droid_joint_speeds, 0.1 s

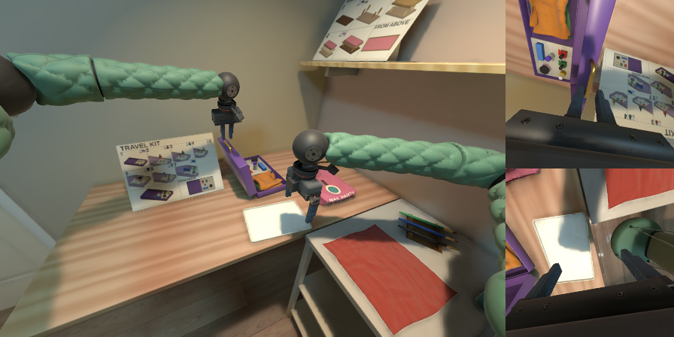R joints 89 61 -82 138 94 -95 -24, 520 -220 152, 0 0 -100, -98 -20 0, 110. L joints 114 22 -106 91 97 -82 83, 850 -8 270, 25 7 -97, -28 96 0, 22. Torso joints 548. Base. Camera 151 -16 548, 83 -12 -54, -15 -99 0

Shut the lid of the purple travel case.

[0.00, 0.00, 0.00, 0.00, 0.00, 0.00, 0.00, 0.00, -0.02, -0.01, 0.00, -0.03, -0.02, 0.01, -0.01, 0.80, 0.000, 0.000, 0.000, 0.00]
